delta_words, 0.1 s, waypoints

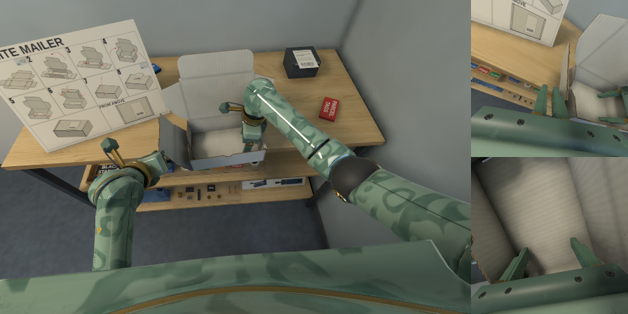R 31 570 399, -15 99 0, -2 0 100, 80. L -217 497 308, 3 60 80, 94 -28 18, 10. Base. Camera 1406, 0 86 51, 100 0 0

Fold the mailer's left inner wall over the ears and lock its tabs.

R right 3 down 6 near 1 ccw 1 L right 34 up 22 away 9 tipnear 3 cw 1 tipright 3 open 35 B500500500
